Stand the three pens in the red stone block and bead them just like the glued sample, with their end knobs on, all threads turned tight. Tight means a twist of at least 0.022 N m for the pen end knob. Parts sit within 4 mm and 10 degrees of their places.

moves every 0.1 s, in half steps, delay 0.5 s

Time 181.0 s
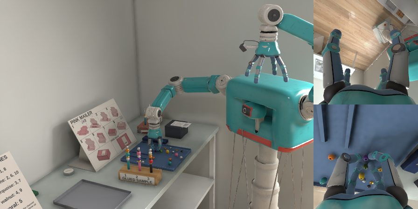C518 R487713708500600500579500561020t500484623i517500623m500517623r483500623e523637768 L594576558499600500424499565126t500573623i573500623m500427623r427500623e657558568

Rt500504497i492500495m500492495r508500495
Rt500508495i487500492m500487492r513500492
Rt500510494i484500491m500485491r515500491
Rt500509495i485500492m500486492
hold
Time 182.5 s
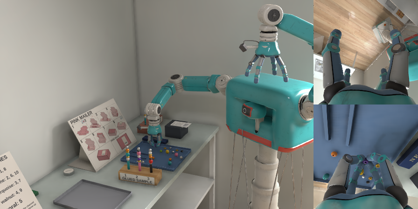C518 R487704710500600500580500560010t500488622i512500623m500512623r489500623e523634769 L594576558499600500424499565126t500573623i573500623m500427623r427500623e657558568

R487434622501524498500
R487448628501526498500
R486462632500528500500
R487474635500528500500
R487484637502528501500
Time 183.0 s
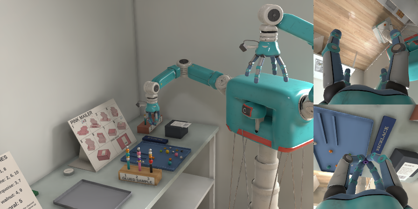C518 R485680734499600500588501548010t500488622i512500623m500512623r489500623e535614782 L594575558499600500424499565126t500573623i573500623m500427623r427500623e657558568

R486492639502526501500
R487498637502524501500
R488498631502520501500
R489498616500516500500
R493498586500510500500
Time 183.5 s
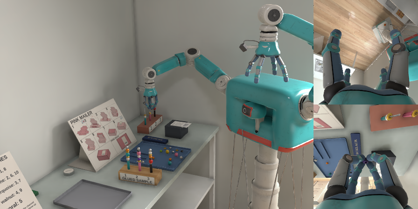C518 R481669769500600499597500525010t500488622i512500623m500512623r489500623e549598787 L594576558499600500424499565126t500573623i573500623m500427623r427500623e657558568

R495498555502506501500
R498498527
hold
hold
hold
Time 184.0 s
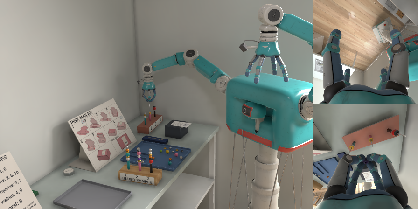C518 R478668803500600499600500506010t500488622i512500623m500512623r489500623e548600788 L594575558499600500424499565126t500573623i573500623m500427623r427500623e657558568

hold
Ri486499492m500487493r515499492
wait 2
R500510500
R501524498
R501528498
R503524499
R502518501
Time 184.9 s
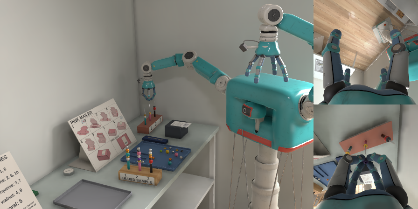C518 R478668808500600500600500504010t500488622i512500623m500512623r489500623e546603788 L594576558499600500424499565126t500573623i573500623m500427623r427500623e657558568

R502512501
R500506500
hold
hold
hold
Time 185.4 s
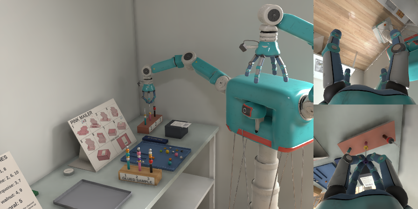C518 R478674808500600500600500504010t500488622i512500623m500512623r489500623e546605788 L594576558499600500424499565126t500573623i573500623m500427623r427500623e657558568

R501510503t500509495i486499492r515499491
R501526503i486499492r515499491
R501544503i486499492r515499491
R499552504i486499492r514499492
R499546502i486499492r514499492
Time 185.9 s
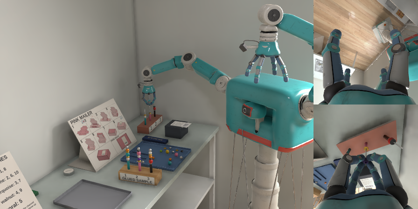C518 R478676808500600500600500504010t500488622i512500623m500512623r489500623e545605788 L594576558499600500424499565126t500573623i573500623m500427623r427500623e657558568

R501532503i486499492r514499492
R501516503i486499492r515499492
Ri486499492r515499492
Ri486499492r515499492
Ri486499492r515499491
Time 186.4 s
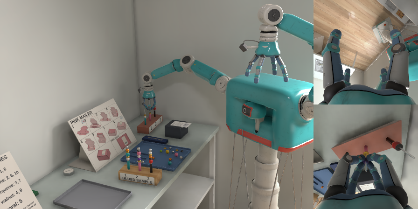C518 R477686808500600500600500504010t500488622i512500623m500512623r489500623e543609788 L594576558499600500424499565126t500573623i573500623m500427623r427500623e657558568

Rt500507496i489499494m500490495r511499494
Rt500502499i496500498m500497499r504500498
Rt500499500i501500500m500501500r499500500
Rt500498500i502500500m500502500r498500500
Rt500497500i503500500m500503500r497500500
Rt500497500
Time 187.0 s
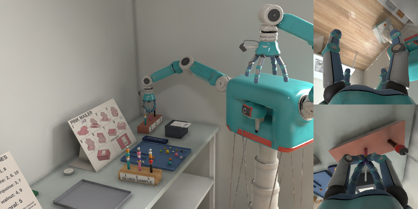C518 R477690809500600500600500504010t500488622i512500623m500512623r489500623e542611788 L594576558499600500424499565126t500573623i573500623m500427623r427500623e657558568

Rt500498500i502500500r498500500
Ri502500500m500502500r497500500
R500496500t500499500m500502500
R500492500
R502482501t500499501i501500500
R502456501
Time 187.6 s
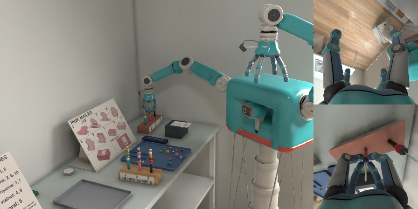C518 R477690809500600500600500504017t500485622i515500623m500515623r485500623e542611788 L594576558499600500424499565126t500573623i573500623m500427623r427500623e657558568

R501430498
R499414496
R503414491i499500500m500499500r501500500
R509440467498496499500
R516470438498492499500
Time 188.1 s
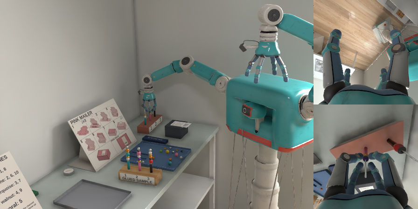C518 R478687809500600500600500504021t500483623i517500623m500517623r483500623e543611788 L594576558499600500424499565126t500573623i573500623m500427623r427500623e657558568

R524488407500490500500e532466506
R530494384500486500500
R531498373498484499500
R534500372498482499500
R532502371498482499500
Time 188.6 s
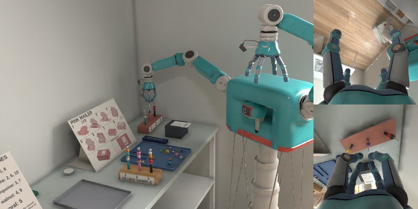C518 R479669803500600500600500506021t500483623i517500623m500517623r483500623e547602788 L594575558499600500424499565126t500573623i573500623m500427623r427500623e657558568

R532504371500480500500
R532512371500480500500
R532518371498480499500
R532524376499482497500
R532530378498482499500
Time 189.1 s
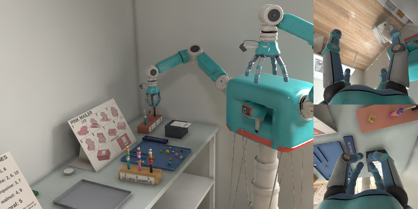C518 R486668771500600500598500520020t500483623i517500623m500516623r483500623e554594788 L594576558499600500424499565126t500573623i573500623m500427623r427500623e657558568

R531538380498482499500
R531544382500482500500
R530552384500482500500
R527556385500484500500e431586435
R528562389500486500500e437580422
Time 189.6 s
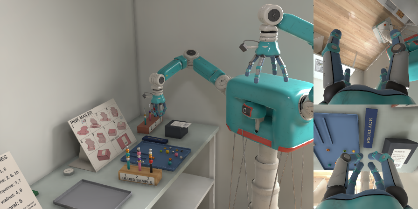C518 R494673737500600500593500537020t500483623i517500623m500516623r483500623e546601787 L594576558499600500424499565126t500573623i573500623m500427623r427500623e657558568

R529566394500488500500
R526566401498492499500
R522560413497494501500
R518544439
R513526462500498500500
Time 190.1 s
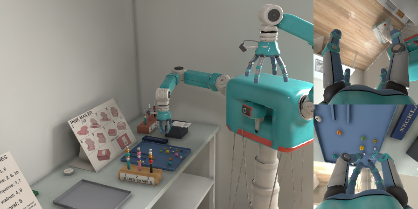C518 R502687705500600500586500552020t500483623i517500623m500516623r483500623e527623775 L594576558499600500424499565126t500573623i573500623m500427623r427500623e657558568

R506510483
hold
hold
hold
hold
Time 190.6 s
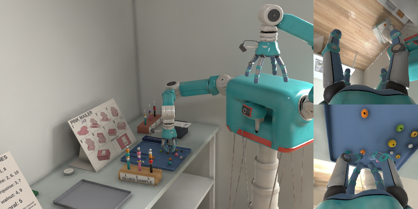C518 R507703682500600500582500557020t500483623i516500623m500516623r483500623e517641755 L594576558499600500424499565126t500573623i573500623m500427623r427500623e657558568

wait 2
R500510500
R500524500
R499538502
R499544502
R502536501
R502520501t500505500i496500500m500496500r504500500
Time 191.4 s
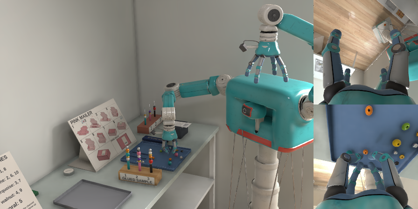C518 R507704681500600500582500557020t500483623i516500623m500516623r483500623e516643752 L594576558499600500424499565126t500573623i573500623m500427623r427500623e657558568

Rt500506500i495500500m500495500r505500500
Rt500506500m500495500r505500500
Rt500506500i495500500m500494500r505500500
R500498500t500503498i497500498m500496498r503500498
Rt500506496i491500495m500490494r509500495
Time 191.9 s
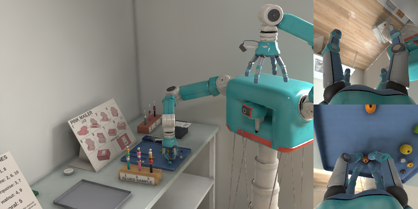C518 R507714681500600500582500557020t500483623i516500623m500516623r483500623e517648751 L594576558499600500424499565126t500573623i573500623m500427623r427500623e657558568

Rt500510494i486500492m500485491r514500492
Rt500511494i486500492m500484491r515500492
Rm500485492
hold
hold
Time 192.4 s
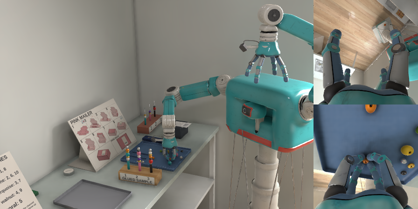C518 R507715681500600500582500557012t500488624i513500623m500513624r487500624e517648751 L594576558499600500424499565126t500573623i573500623m500427623r427500623e657558568

R502480501
R501460503
R499436510
R496418524500502500500
R491416558500506500500
R488424595500508500500
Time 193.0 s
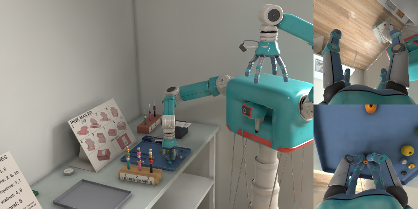C518 R507715681500600500582500557010t500489623i512500622m500512623r488500623e517648751 L594576558499600500424499565126t500573623i573500623m500427623r427500623e657558568

R483432615500510500500
R481436622500512500500
R480440624500514500500
R482444625501516498500
R481450628501518498500
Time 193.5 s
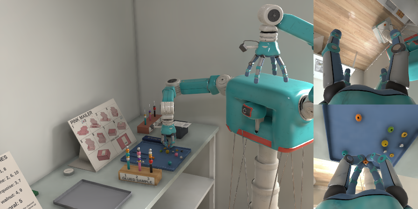C518 R506696690500600500584500555010t500489623i512500622m500512623r488500623e518638758 L594576558499600500424499565126t500573623i573500623m500427623r427500623e657558568

R480454630500518500500
R480458632502518501500
R480462632502518501500
R479470634500518500500e556450508
R478476636500516500500
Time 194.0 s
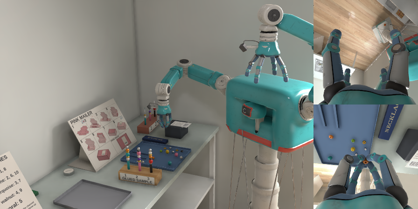C518 R501681723500600500590500544010t500489623i512500622m500512623r488500623e535614782 L594576558499600500424499565126t500573623i573500623m500427623r427500623e657558568

R478482636502516501500
R478486636502518501500
R478490636500518500500
R480494637500518500500
R480496637502516501500
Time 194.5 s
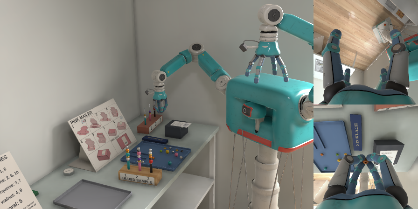C518 R495671759500600499596500528010t500489623i512500622m500512623r488500623e555592788 L594576558499600500424499565126t500573623i573500623m500427623r427500623e657558568

R478498636502514501500
R478498630502510501500
R482498618502506501500
R486496586502504501500
R493496554
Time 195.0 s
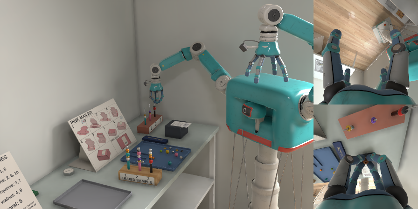C518 R490669796500600499599500512010t500489623i512500622m500512623r488500623e558590789 L594576558499600500424499565126t500573623i573500623m500427623r427500623e657558568

R498496527
hold
hold
hold
hold
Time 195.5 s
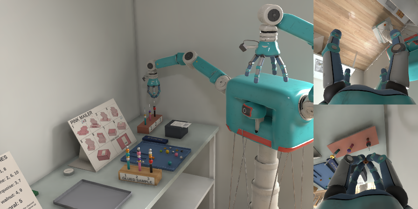C518 R485669825500600499600500505010t500489623i512500622m500512623r488500623e548603789 L594575558499600500424499565126t500573623i573500623m500427623r427500623e657558568

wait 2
R499512502
R499524504
R499526504
R501522503
R502516501
R502512501
